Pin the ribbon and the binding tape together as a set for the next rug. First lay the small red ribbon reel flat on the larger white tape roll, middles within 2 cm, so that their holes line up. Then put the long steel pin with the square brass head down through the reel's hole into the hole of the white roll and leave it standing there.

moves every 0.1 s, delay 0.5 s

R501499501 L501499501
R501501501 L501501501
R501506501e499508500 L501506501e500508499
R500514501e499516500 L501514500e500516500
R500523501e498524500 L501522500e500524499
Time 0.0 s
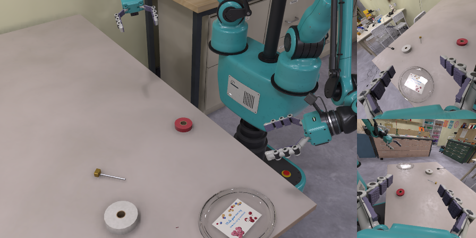C540 R462651561526529408404511476116e519567607 L558671428412546510516510598116e609571489

R500529501e495528501 L500529500e500529495
R501531501e495529501 L500531501e500530495
R501529501e496529500 L500529501e500529496
R501526501e499528500 L501526501e500528499
R501526501e500528500 L501526501e500528500
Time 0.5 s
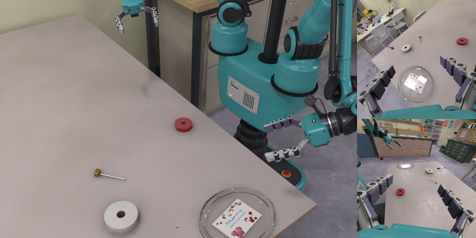C540 R462653561526529408404511476116e519569607 L558673428412546510516510598116e609573488

R501526501e500528500 L501526501e500528500
R501526500e499528500 L501526501e500528500
R501526500e500528500 L501526501e500528500
R501527500e499528500 L501526501e500528500
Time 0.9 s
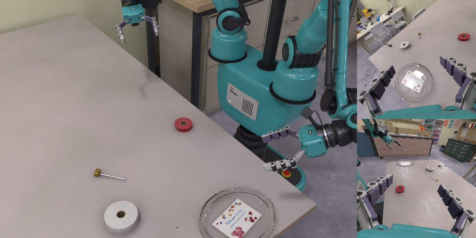C540 R462663561526529408404511476116e517578607 L558683428412546510516510598116e609582487

R501524501e501527500 L501524500e500527501
R500518501e504525499 L500518500e499524505
R500510501 L500510500
hold
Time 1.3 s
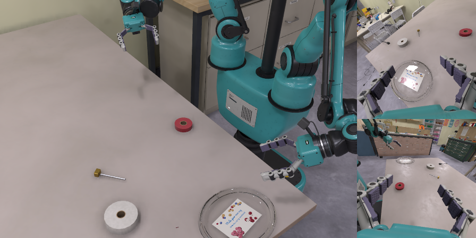C540 R462672561526529408404511476116e517587607 L558692428412546510516510598116e609591487

hold
hold
L496499509500500499488
L490499520500500498500
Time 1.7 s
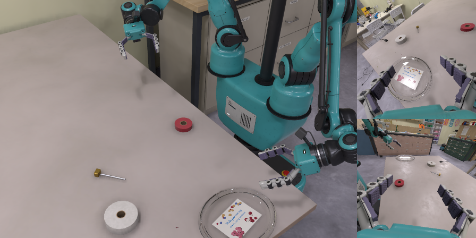C540 R462680561526529408404511476116e518596607 L558701428412546510516510598116e609600488

L481499537500500495500
L474499550499500493500
L468499561499500490500
L466499566499500488500
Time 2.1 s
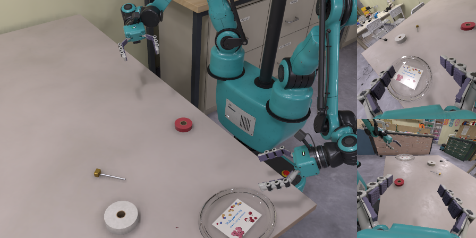C540 R462681561526529408404511476116e519598607 L558702428412546510516510598116e609602489

L464500569500500487500
L464500569500500486500
L464501570499500486500
L465502570499501485500
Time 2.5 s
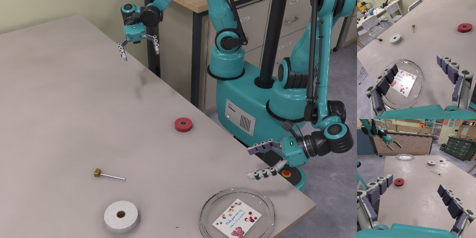C540 R462681561526529408404511476116e519598607 L551702440415551510517509598104e606598496

L465503570499501485500
L465504569499500486500
L464505568499500486500
L464506568500500487500
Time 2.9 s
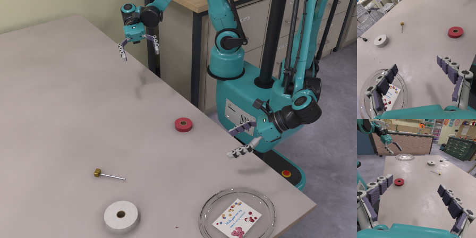C540 R462681561526529408404511476116e519598607 L540702459422562510518507598104e604592518

L463509568500500487500
L463512566500501488500
L466516561500501490500
L469520553501501492500
